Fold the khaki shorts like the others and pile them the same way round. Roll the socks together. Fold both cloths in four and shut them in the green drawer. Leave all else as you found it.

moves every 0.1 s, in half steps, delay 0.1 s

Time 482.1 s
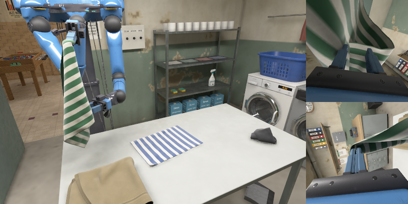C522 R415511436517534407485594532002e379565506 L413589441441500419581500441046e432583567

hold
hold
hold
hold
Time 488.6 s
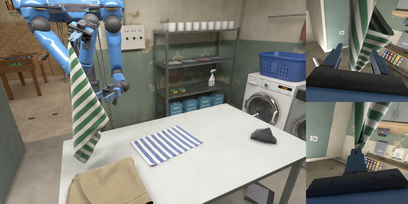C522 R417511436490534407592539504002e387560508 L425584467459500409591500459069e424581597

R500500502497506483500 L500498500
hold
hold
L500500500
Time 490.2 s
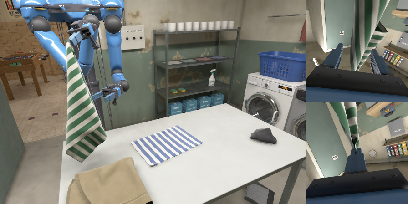C522 R417511436490534406596480483002e386560508 L425584467459500409591500459069e424581596

R500500500497512469500
R500500500497512471500
R500498502497510471500
R500498502495510469500
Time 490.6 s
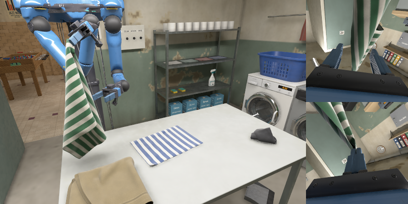C522 R417511436490534407587457475002e387560508 L425584467459500409591500459069e424581596

R500500500495512469500
R498500500497512469500
R500498500497510469500
R500498500497510471500
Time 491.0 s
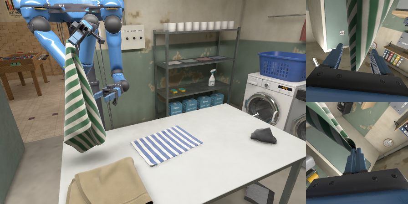C522 R417511436490534407572437470002e386560508 L425583467459500409591500459069e424581596

R500500500497512471500
R500500502495512469500
R500498502495510469500
R500498500497510469500
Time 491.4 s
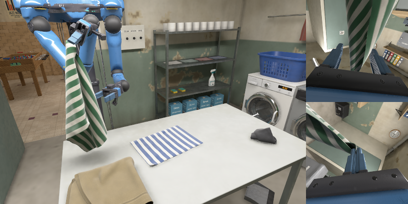C522 R417511436490534406552421466002e386560508 L425584467459500409591500459069e424581596

R498500500497512469500
R498500500497512469500
R500500500497510471500
R500498500497510471500
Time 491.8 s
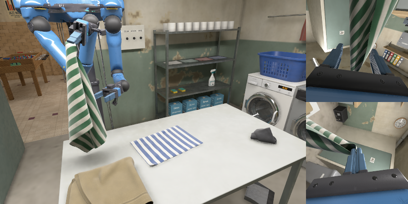C522 R417511436490534407529411465002e386560508 L425584467459500409591500459069e424581596

R500498502495512469500
R500500502497512471500
R500500500499506484500
hold
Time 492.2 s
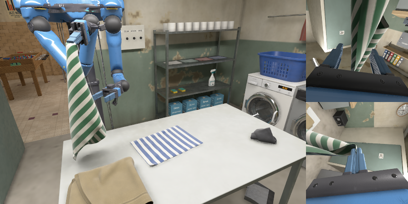C522 R417511436490534407506406465002e387560508 L425584467459500409591500459069e424581596

hold
hold
hold
hold
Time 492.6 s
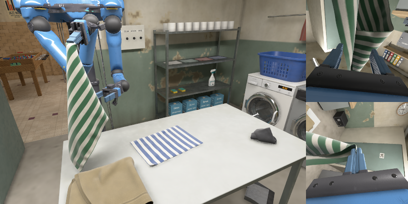C522 R417511436490534407506406465002e387560508 L425584467459500409591500459069e424581596

hold
hold
hold
hold
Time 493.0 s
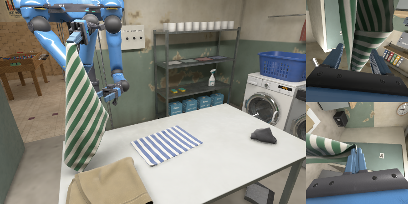C522 R417511436490534406506406465002e387560508 L425584467459500409591500459069e424581596

hold
hold
hold
hold
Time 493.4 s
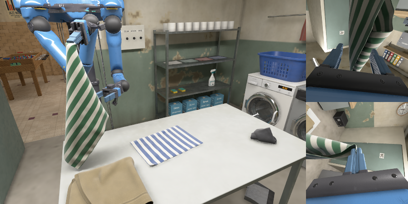C522 R417511436490534407506406465002e387560508 L425584467459500409591500459069e424581596

hold
hold
hold
hold
